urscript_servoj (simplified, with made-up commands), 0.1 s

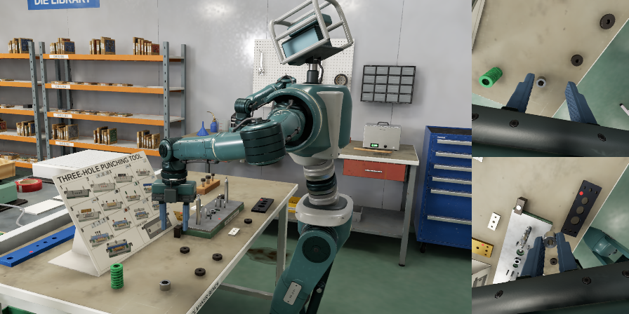R joints 114 56 -118 132 -85 76 -54, 334 -205 212, 0 -1 -100, -80 -59 1, 19. L joints 98 98 -111 123 -98 80 -48, 299 427 148, -1 0 -100, -96 -28 0, 47. Torso joints 471. Base. Camera -210 1334 561, 34 -92 -21, -94 -35 2
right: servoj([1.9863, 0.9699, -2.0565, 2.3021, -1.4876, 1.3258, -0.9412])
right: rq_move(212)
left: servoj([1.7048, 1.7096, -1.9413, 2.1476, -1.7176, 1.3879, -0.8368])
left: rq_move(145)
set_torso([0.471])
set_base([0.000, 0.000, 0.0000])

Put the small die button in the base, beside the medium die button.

right: servoj([1.8939, 0.7370, -2.0416, 2.2190, -1.5226, 1.2311, -0.6326])
right: rq_move(255)
left: servoj([1.6344, 1.7202, -2.0477, 2.0033, -1.7657, 1.1986, -0.9957])
set_base([0.000, 0.000, 0.0001])
